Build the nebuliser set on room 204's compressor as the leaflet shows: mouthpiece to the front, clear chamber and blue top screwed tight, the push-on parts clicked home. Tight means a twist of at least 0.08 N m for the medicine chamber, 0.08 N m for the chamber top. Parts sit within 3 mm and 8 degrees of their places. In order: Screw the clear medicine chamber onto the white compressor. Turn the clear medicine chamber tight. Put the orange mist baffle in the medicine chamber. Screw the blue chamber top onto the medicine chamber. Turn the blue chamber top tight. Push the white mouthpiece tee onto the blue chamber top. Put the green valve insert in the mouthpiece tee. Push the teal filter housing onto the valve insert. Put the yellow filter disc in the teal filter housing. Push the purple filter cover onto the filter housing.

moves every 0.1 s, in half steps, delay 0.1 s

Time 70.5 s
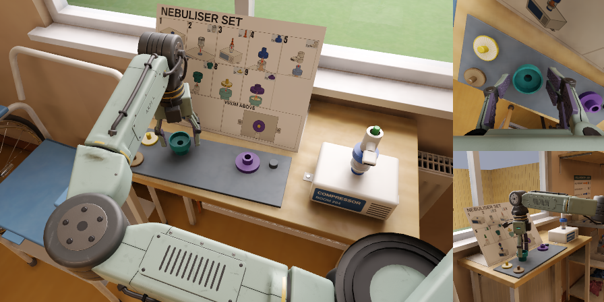C550 R466647384499600500599501517069e454596295

R498500499500500500460
R500500500500500500460
R500500500500500500460
R500500500500500500460
R500500500500500500460
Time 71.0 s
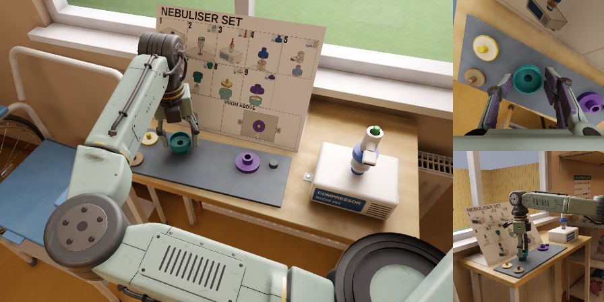C550 R466647384499600500599501517053e454596295

R500500500500500500490
R500500500500500500490
R500500500500500500490
hold
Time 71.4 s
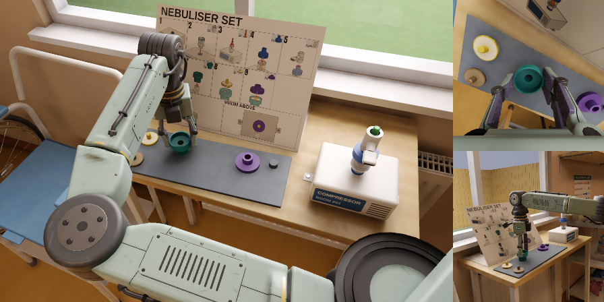C550 R466647384499600500599501517052e454596295

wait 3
R500488500e502486501
R504470499e503478499
R521446494e504468499
R542432488e505466497
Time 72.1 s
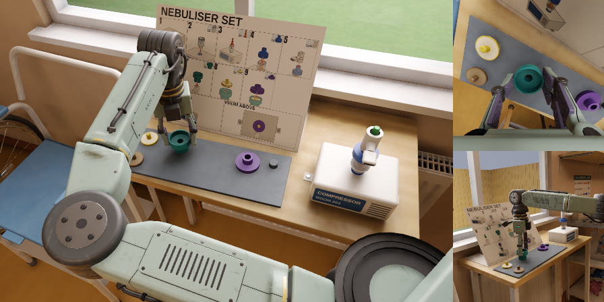C550 R467643384499600501599501517052e454592295

R565428481e507462498
R583434476e508462500
R597444472e510464503
R599452470e510468507
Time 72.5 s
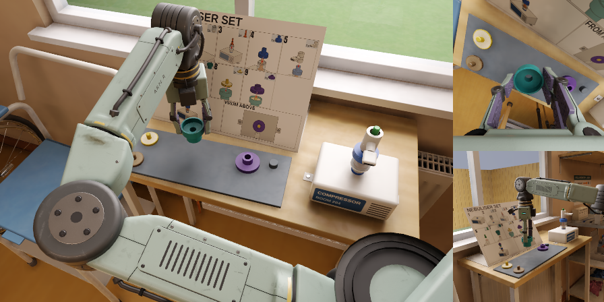C550 R478630380499600501599501517052e455586294

R602454469e511470512
R601454471e514466515
R604456470e517464518
R601456471e520464523
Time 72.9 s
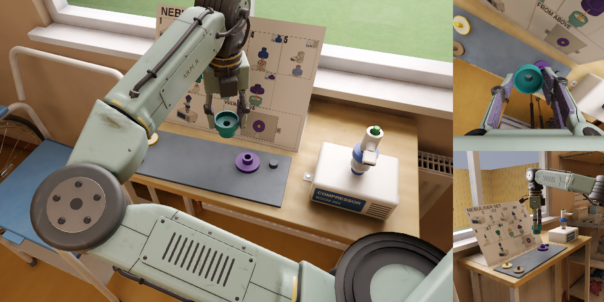C550 R502619373499600501599501517052e459577297

R601456471e523462526
R601454471e528460530
R604454470e532458531
R599454470e536456532
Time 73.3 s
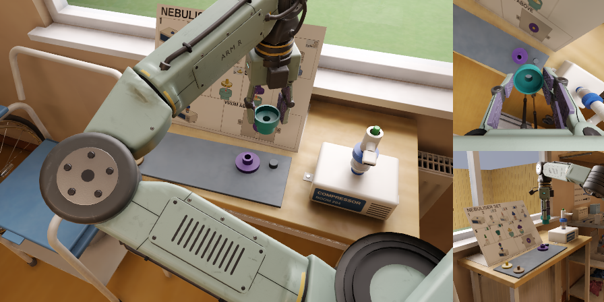C550 R522610367499600501599501517052e465569303

R602454469e539458537
R601456471e540480554
R601456471e545482558
R601456473e549486564
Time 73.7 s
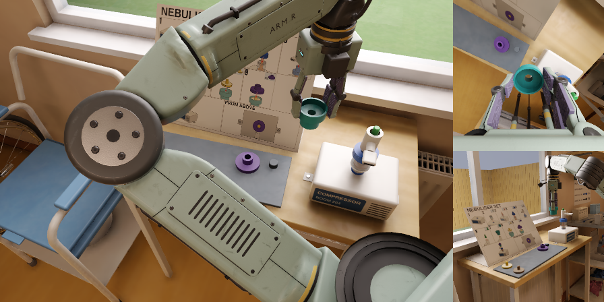C550 R543601361499600501599501517052e473563312

R594460473e552484560
R584472474e550484549
R569490480e543496545
R553508485e530512543
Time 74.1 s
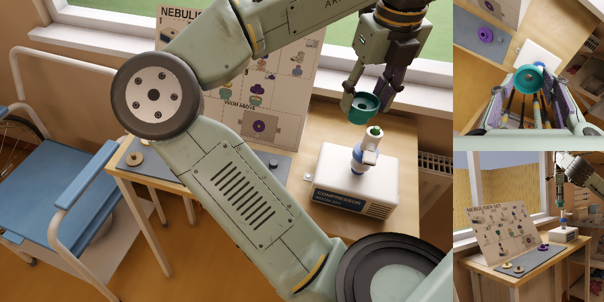C550 R562593355499600501599501517052e484559323

R528518492e513520531
R511518497
hold
R500504500
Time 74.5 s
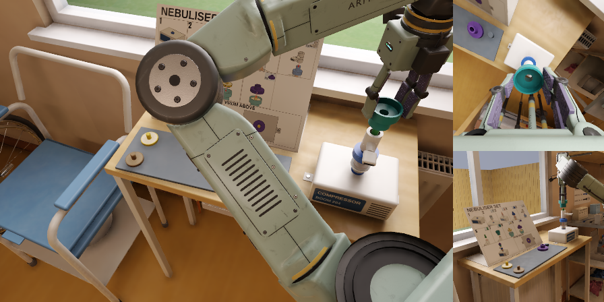C550 R567597354499600500599501517052e485562327

hold
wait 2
R498506499
R498512499
R498516499
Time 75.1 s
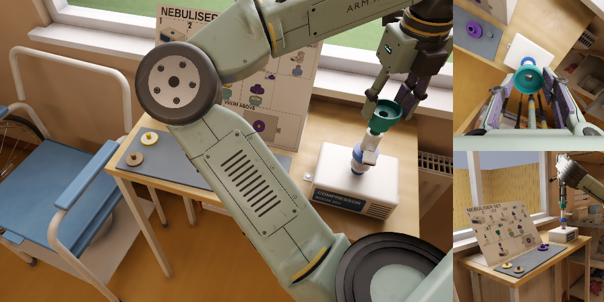C550 R567597354499600500599501517052e485563327

R498516499
R498514499
R500512500
R500510500
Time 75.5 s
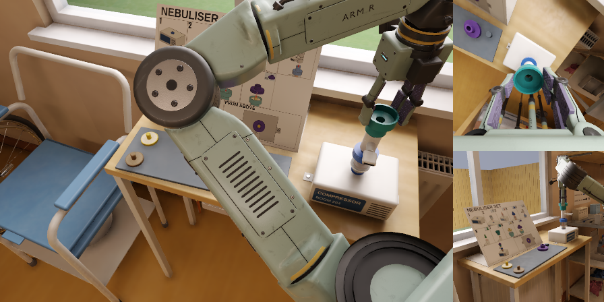C550 R567601353499600500599501517052e484565328

R500508500
R500506500
hold
hold
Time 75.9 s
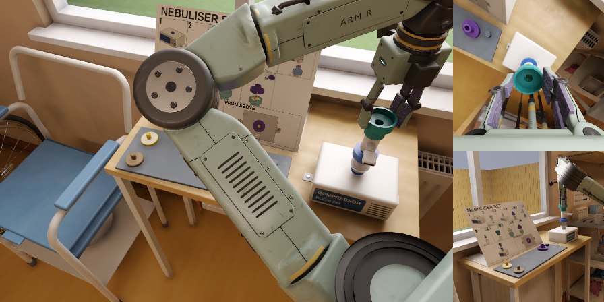C550 R567602353499600500599501517052e484565328

hold
R500504500
R500510500
R500516500
R499516502
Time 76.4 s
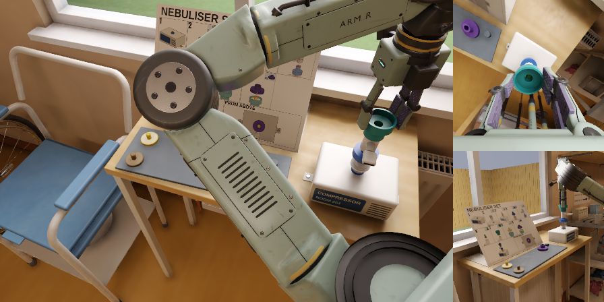C550 R567603353499600500599501517052e484566328

R499520502e495504496
R499526502
hold
hold
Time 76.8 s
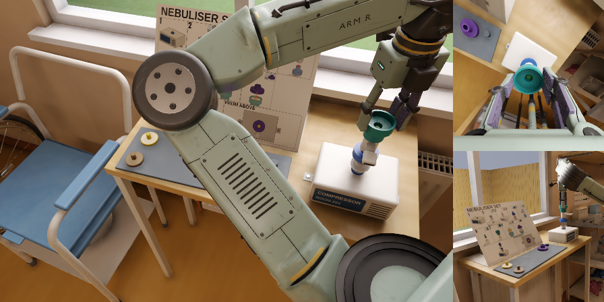C550 R567604353499600500599501517052e483565328

hold
R499514502
R499506502
R499500502
R499496502
R499494502
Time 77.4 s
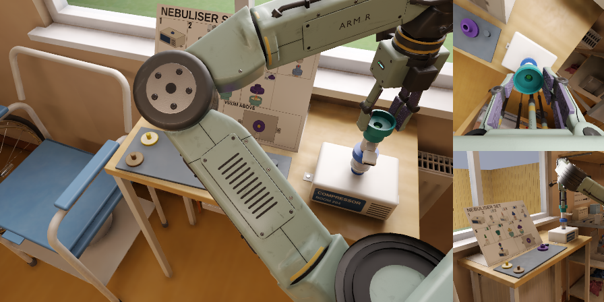C550 R567603353499600500599501517052e484566328

hold
hold
R500494500502498501515
hold
hold
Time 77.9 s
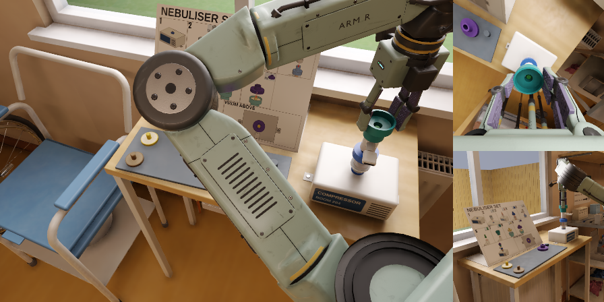C550 R567603353499600500598500518056e484565328

hold
hold
hold
R500494500
R500482500
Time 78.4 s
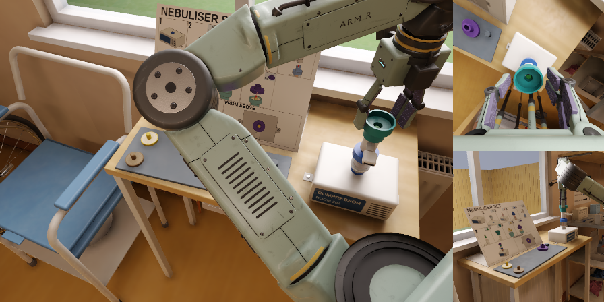C550 R567603353499600501598501518067e484565328

R500462500500502500463e506482494
R499442502e511472491
R484442505500500500500
R458464514500498500500
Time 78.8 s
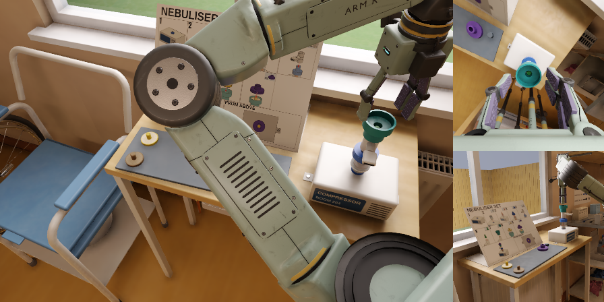C550 R566594354499600501599500517058e485561326

R428494521498496499500
R409520528498494499500e445540468
R402534530500494500500e441546462
R400540531501494503500e443530447
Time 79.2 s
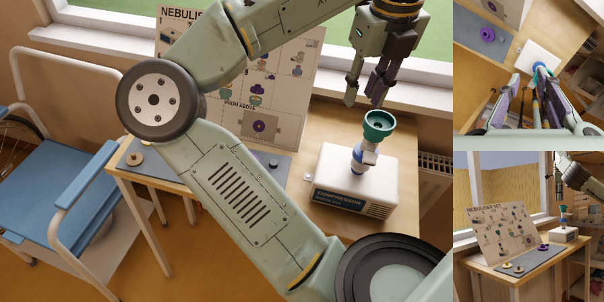C550 R551593358500600500598500520030e475568320

R397542533499494502500e448518438
R398540531500494500500e455524444
R398540531500494500500e461518444
R400540531502494501500e469508444
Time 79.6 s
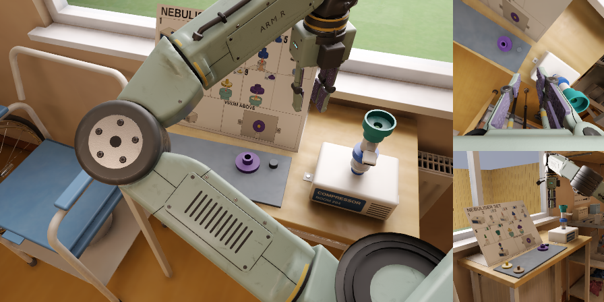C550 R530602365500600500597500524030e465573308

R400540531501492503500e473514452
R400540531501492503500e476524463
R400540531500494500500e483506461
R397540533502494501500e486502464
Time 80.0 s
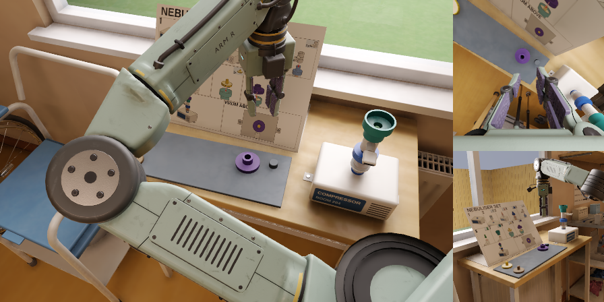C550 R510610372500600500596500529030e460576299

R398538531502494501500e487514475
R400542531502494501500e486528485
R399540533501494503500e489528494
R397540533501492503500e490530499
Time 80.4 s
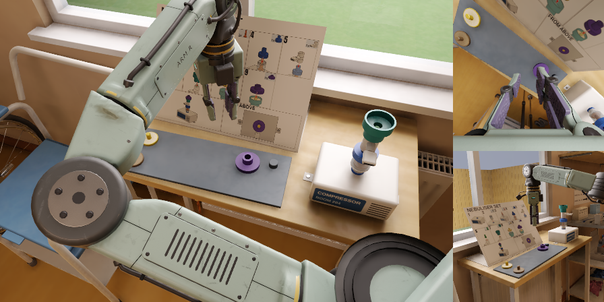C550 R489619378500600500594500533030e458580296

R399540533502492501500e492528504
R402540532502494501500e496524507
R400542531499494502500e500520515
R402542532501494503500e500522519
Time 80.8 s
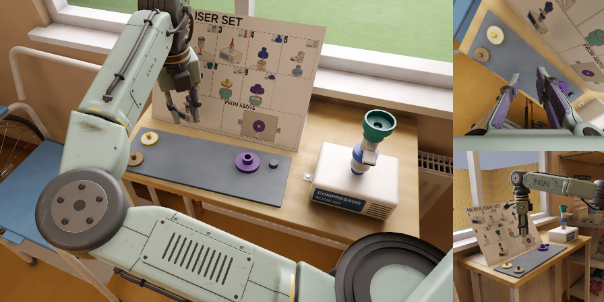C550 R468627384500600500593500538030e457586297

R404542533501494503500e502522526
R415542530502494501500e504524522
R431544525
R455544517501498503500
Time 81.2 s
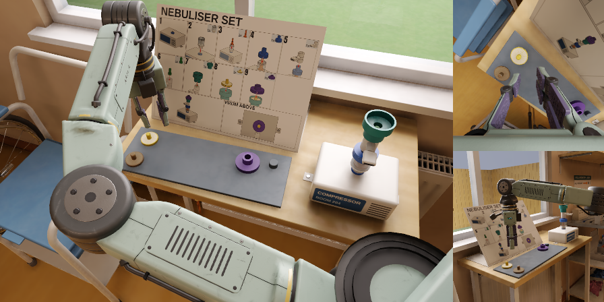C550 R448636390501600500591500542030e457591302

R474538511
R491528508
R499516504
hold
